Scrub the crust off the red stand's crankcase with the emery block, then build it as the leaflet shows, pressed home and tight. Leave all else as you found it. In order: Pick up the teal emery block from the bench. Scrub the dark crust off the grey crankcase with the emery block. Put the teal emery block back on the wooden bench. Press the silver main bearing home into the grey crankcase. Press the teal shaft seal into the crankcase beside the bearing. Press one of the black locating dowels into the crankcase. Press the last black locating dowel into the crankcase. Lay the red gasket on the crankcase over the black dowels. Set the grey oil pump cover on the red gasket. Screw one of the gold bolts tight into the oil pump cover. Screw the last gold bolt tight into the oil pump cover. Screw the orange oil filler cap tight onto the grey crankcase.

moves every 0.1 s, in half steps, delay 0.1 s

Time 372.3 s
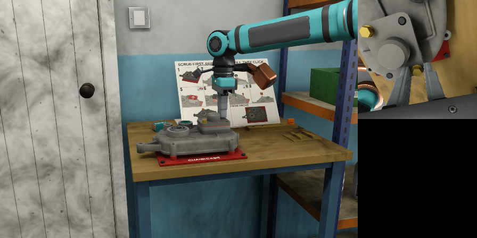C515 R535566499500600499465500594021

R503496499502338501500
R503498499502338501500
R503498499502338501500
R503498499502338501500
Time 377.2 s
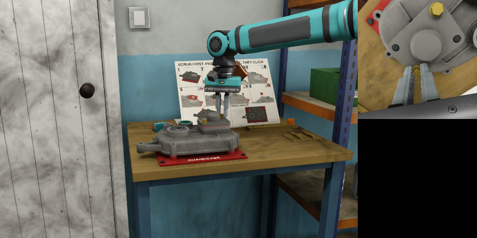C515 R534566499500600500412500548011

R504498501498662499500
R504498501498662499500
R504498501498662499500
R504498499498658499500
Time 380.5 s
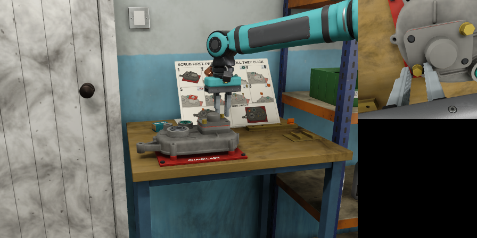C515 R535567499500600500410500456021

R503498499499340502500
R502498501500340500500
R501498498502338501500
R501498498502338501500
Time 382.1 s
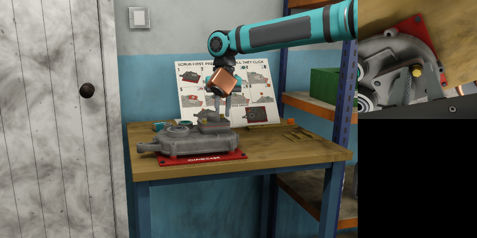C515 R535566499499600500600501503021

R500498500500500500478
hold
hold
hold
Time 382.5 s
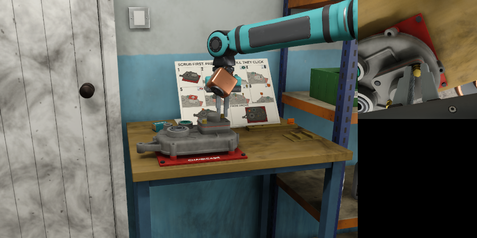C515 R535566499499600500600500503011

R503498499500508500500
R503498499500546500500
R503498499500592500500
R503498499498630499500
R503498499498650499500
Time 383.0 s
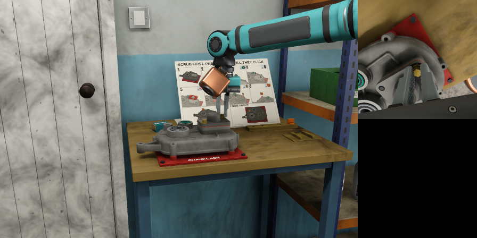C515 R535566499500600500598500478011

R503498499498658499500
R503498499500660500500
R503498499500662500500
R503498499500662500500
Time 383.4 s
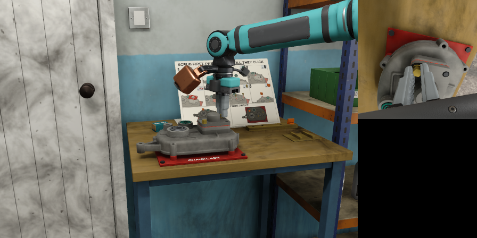C515 R535567499500600500551500414011

R503498499500662500500
R503498499500662500500
R503498499500662500500
R503498499500662500500
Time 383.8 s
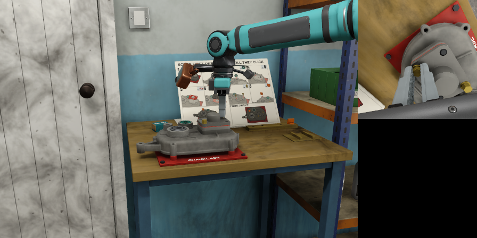C515 R535567499500600500461500408011

R503498499500662500500
R503498499500662500500
R503498499498662499500
R503498499498662499500
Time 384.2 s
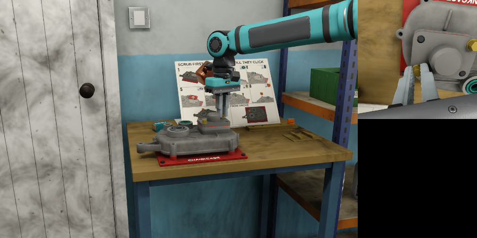C515 R535567499500600500409500458011

R503498499498662499500
R502498501498662499500
R503498499498662499500
R503498499498660499500
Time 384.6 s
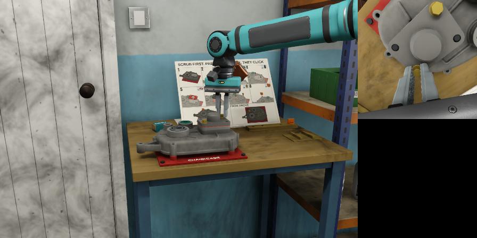C515 R535567499500600500408500539011

R503498499498660499500
R503498499498662499500
R503498499497662501500
R503498499497658501500
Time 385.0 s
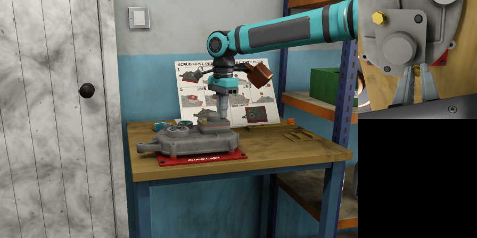C515 R535567499500600500467500594011

R503498499497638501500
R503498499497612501500
R503498499498574499500
hold
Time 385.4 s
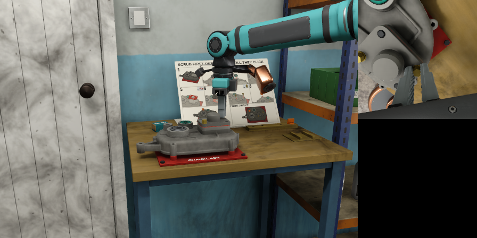C515 R535567499500600500541500591011

R503498499500518500500
hold
hold
hold
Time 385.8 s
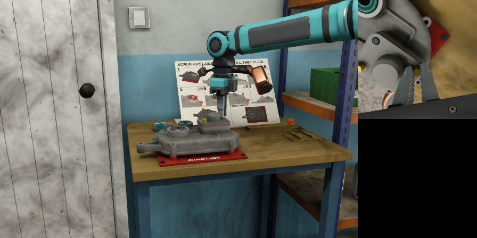C515 R535567499500600500548500588011

R503498499500500500510
hold
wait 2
R503498499500492500500
R503498499500454500500
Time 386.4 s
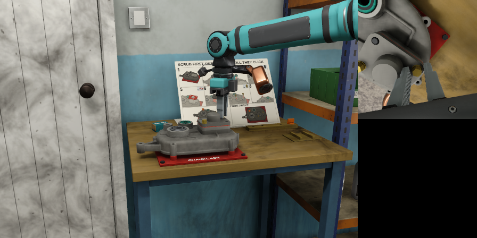C515 R535567499500600500548500588021

R503498499500408500500
R501496498500370500500
R501496498500348500500
R500496500502342501500
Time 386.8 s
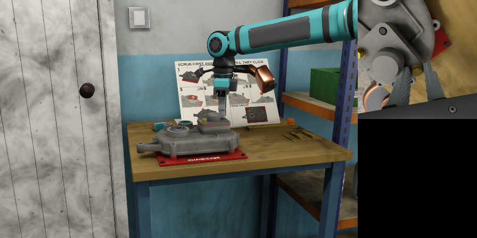C515 R535567499500600500515500599021

R502498501502338501500
R503498499502338501500
R503498499502338501500
R503498499502338501500
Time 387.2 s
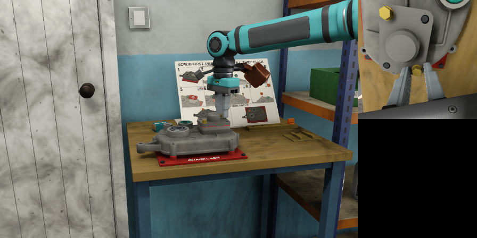C515 R535567499500600500438500578021

R503498499502338501500
R503498499502338501500
R503496499502338501500
R501496498502338501500
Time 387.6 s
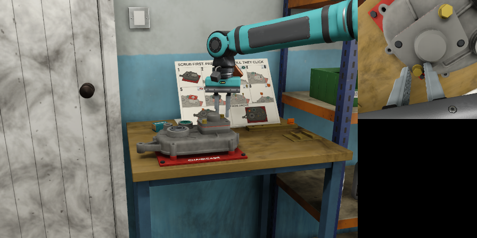C515 R535567499500600500400500506021

R501496498502340501500
R501498498499340502500
R503498499499338502500
R503498499499338502500
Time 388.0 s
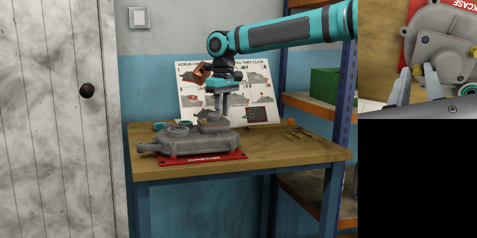C515 R535567499500600500428500430021

R503498499500338500500
R503496499502338501500
R503498499500338500500
R502498501500338500500
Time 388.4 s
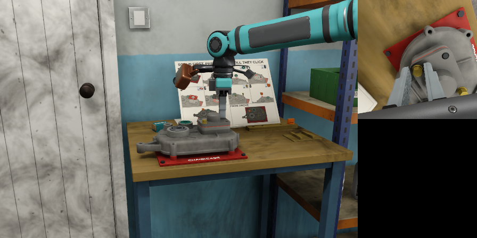C515 R535567499500600500514500401021

R503498499500338500500
R501498498500338500500
R503496499500342500500
R503498499500362500500
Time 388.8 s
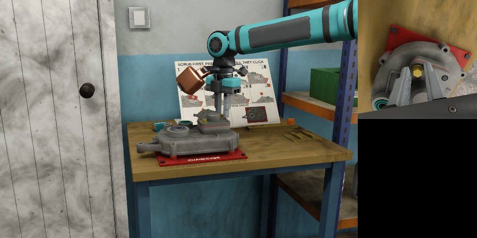C515 R535567499500600500577500436021

R502498501500388500500
R503498499500426500500
R501498498500460500478
hold
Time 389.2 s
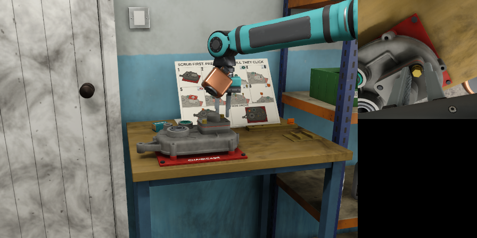C515 R535567499499600500600501495021

hold
hold
R503496499500508500500
R503498499500546500500
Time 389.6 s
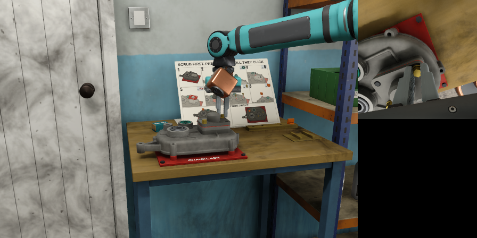C515 R535567499499600500600501503011

R503498499498592499500
R503498499498630499500
R503498499498650499500
R503498499500658500500
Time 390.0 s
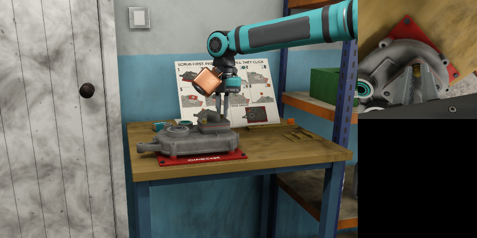C515 R535567499500600500592500460011

R503498499500660500500
R503498499500662500500
R503498499500662500500
R503498499500662500500
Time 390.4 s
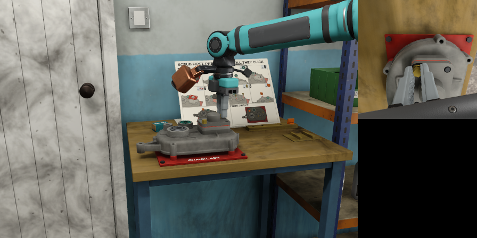C515 R535567499500600500532500405011

R503498499500662500500
R502500501500662500500
R502502501500662500500
R502504501500662500500
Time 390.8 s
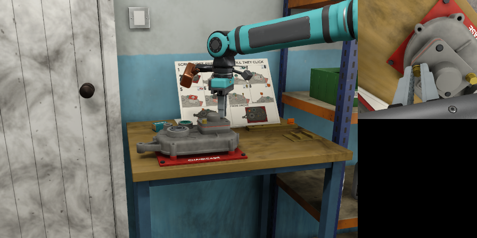C515 R535567499500600500451500413011

R502508501500662500500
R502510501500662500500
R502512501498662499500
R502516501498662499500
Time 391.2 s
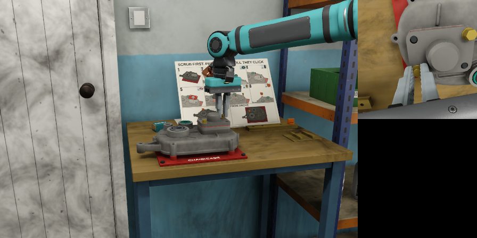C515 R535567499499600500403499478011

R502518501498662499500
R502520501498660499500
R502522501498660499500
R504522501498662499500
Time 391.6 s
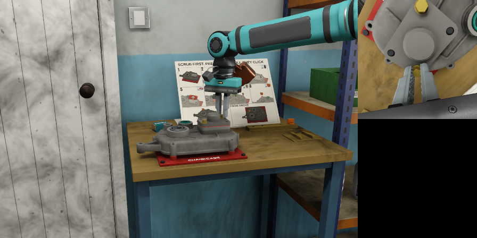C515 R534567499499600500418499557011

R504522501498662499500
R504522501496662499500
R504522499496656499500
R503522499496620499500
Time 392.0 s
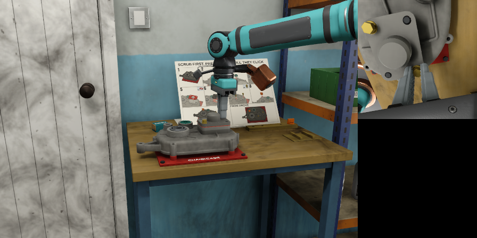C515 R534567499499600501486499599012

R503522499499578497500
hold
hold
hold
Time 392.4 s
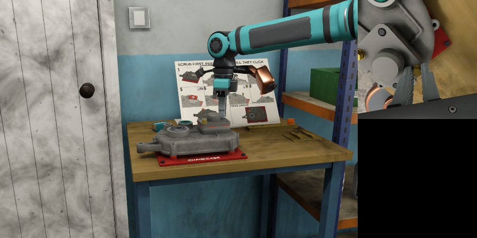C515 R535567499499600500528500596013

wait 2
R502510501
R502500501
R502498501
R502498501500500500510
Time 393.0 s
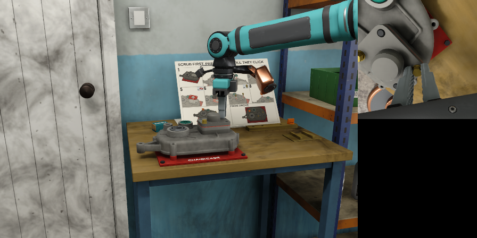C515 R535567499500600500530500595013

hold
hold
hold
R501494496
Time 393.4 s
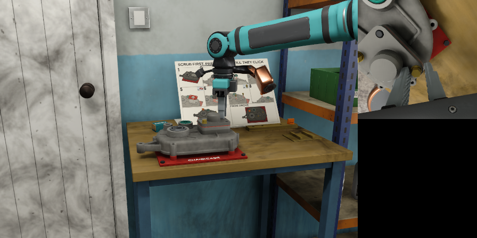C515 R535567499500600500530500595023

R501482496500498500500
R503468499500492500500
R513444505500464500500
R528428516499430502500
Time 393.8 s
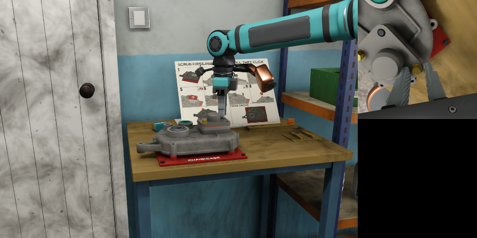C515 R535565499500600500528500596023

R554430534499400502500
R576444550500382500500
R595466561502374501500
R603486568502372501507
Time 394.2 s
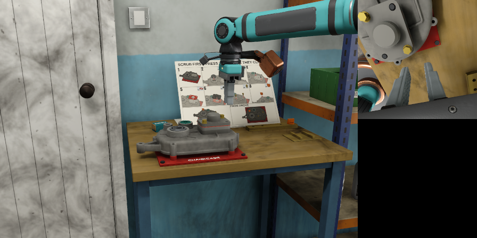C515 R544555506500600500472500596023

R607502569502370501500
R607512569503370499500
R608520567503370499500
R608524567503370499500
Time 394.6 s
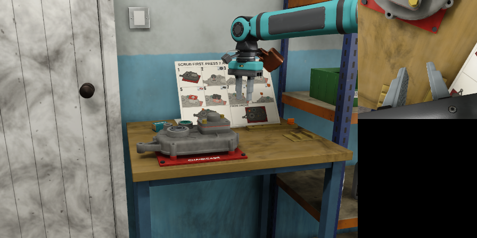C515 R557556515499600499424500565030

R608528567503368499500
R605532569504368501500
R604534566504368501500
R604536566502370501500
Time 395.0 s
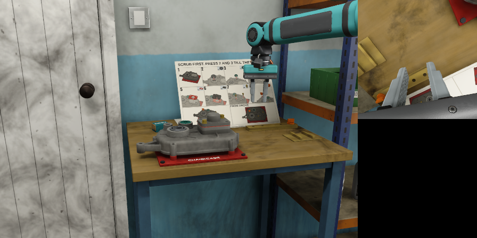C515 R572560525500600499400500502030

R602536565503370499500
R602536565503370499500
R602538565502368501500
R602538565502368501500
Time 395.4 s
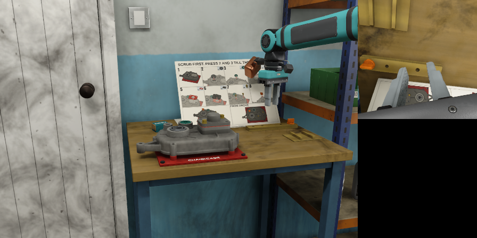C515 R587566536500600500420500439030

R602540565502368501500
R599540562503370499500
R592542558503380499500
R580542551501394498500
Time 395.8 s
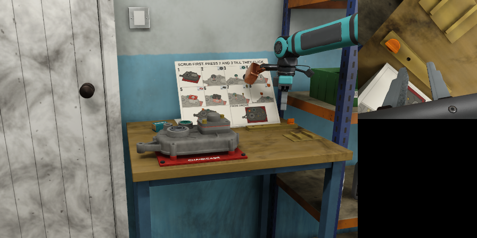C515 R602572546499600500476500403030

R557538537500420500500
R535530521500446500500
R516518508
hold
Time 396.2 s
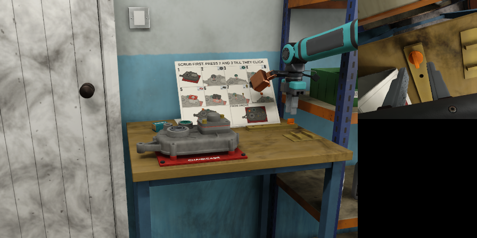C515 R611578552499600500518500402030

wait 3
R499498497
hold
R497498497
hold
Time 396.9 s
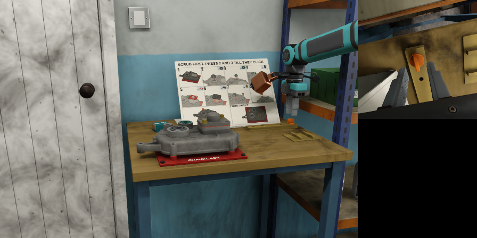C515 R611579552499600500521500402030

R498498495
R498498495
hold
hold
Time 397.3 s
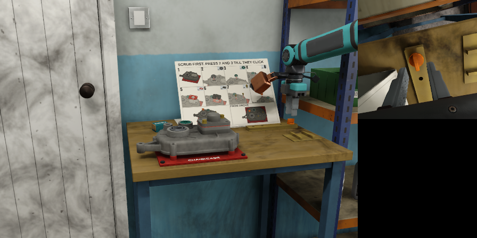C515 R611579552499600500521500402030

hold
R502506501
R504516501500502500500
R504528501500504500500
R502534501
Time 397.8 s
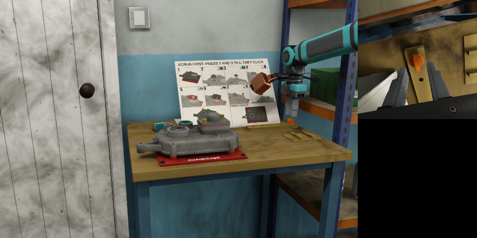C515 R611581552499600500521500402030

R501534498
R501528498
R501518498
hold
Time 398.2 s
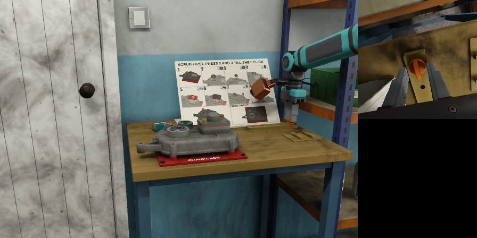C515 R611586552499600500519500402030

R499502497
hold
hold
R499498497500500500470
hold
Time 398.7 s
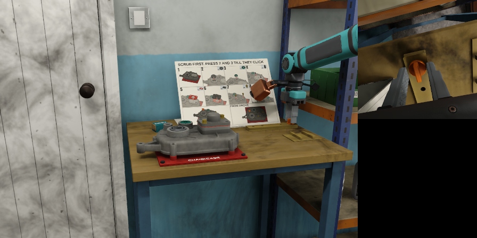C515 R611587552499600500519500402030

hold
hold
R501490498
R501480498
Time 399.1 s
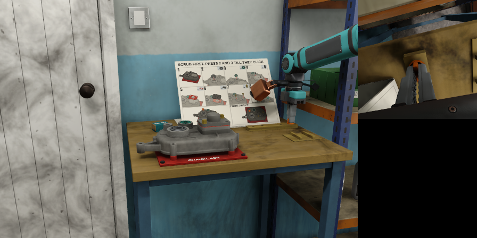C515 R611587552499600500519500402005

R496468494
R484460490
R460458480
R431456467
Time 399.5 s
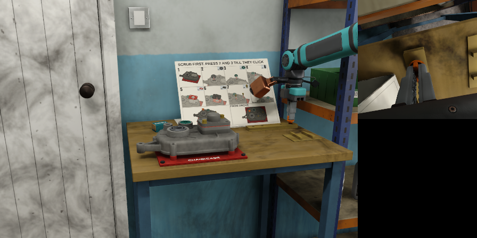C515 R610583552499600500519500402005

R401458455
R379460445
R368462441
R363464437
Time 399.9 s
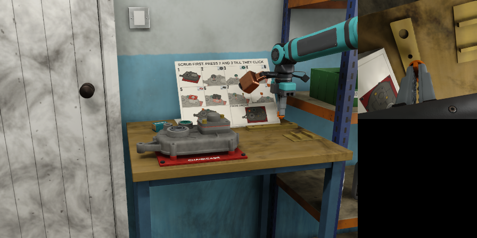C515 R597577546500600500519500402005

R361466437
R361468437
R361470437
R361472437
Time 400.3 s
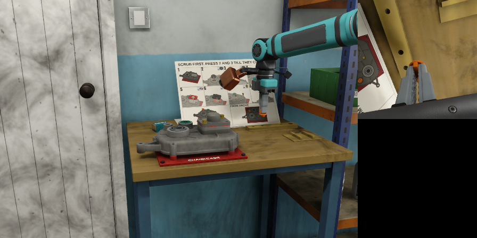C515 R576573537500600500519500402005

R361472437
R361470437
R361470437
R362472435
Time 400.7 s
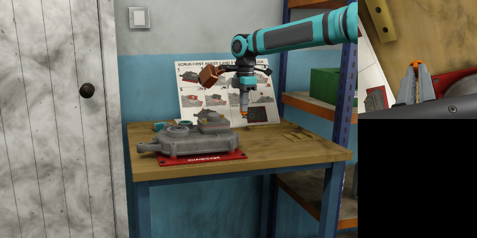C515 R556569527500600500519500402005

R361472437
R361474437
R361472437
R361472437
